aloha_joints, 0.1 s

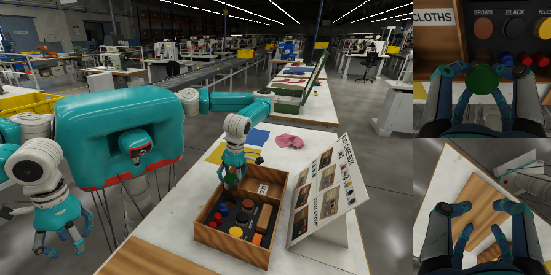R joints 87 72 -72 124 101 -87 -40, 374 -243 201, 1 0 -100, -35 94 0, 48, tips 0 -30 123, 31 0 123, 0 31 123, -31 0 123. L joints 68 70 -61 127 -86 91 54, 353 259 145, -6 0 -100, 95 -29 -6, 48, tips 0 30 123, 31 0 123, 0 -31 123, -31 0 123. Torso joints 446. Base. Camera 817 -185 616, -73 52 -43, 58 81 -1
[1.184, 1.225, -1.061, 2.215, -1.507, 1.593, 0.941, 0.38, 0.000, 0.030, 0.123, 0.031, 0.000, 0.123, 0.000, -0.031, 0.123, -0.031, 0.000, 0.123, 1.511, 1.255, -1.255, 2.172, 1.767, -1.513, -0.693, 0.38, 0.000, -0.030, 0.123, 0.031, 0.000, 0.123, 0.000, 0.031, 0.123, -0.031, 0.000, 0.123, 0.446, 0.000, 0.000, 0.000]

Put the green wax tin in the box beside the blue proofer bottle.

[1.150, 1.197, -1.087, 2.212, -1.564, 1.568, 0.951, 0.26, 0.000, 0.019, 0.119, 0.014, 0.000, 0.117, 0.000, -0.015, 0.118, -0.014, 0.000, 0.117, 1.511, 1.256, -1.255, 2.172, 1.767, -1.512, -0.694, 0.38, 0.000, -0.030, 0.123, 0.031, 0.000, 0.123, 0.000, 0.031, 0.123, -0.031, 0.000, 0.123, 0.446, 0.000, 0.000, 0.000]
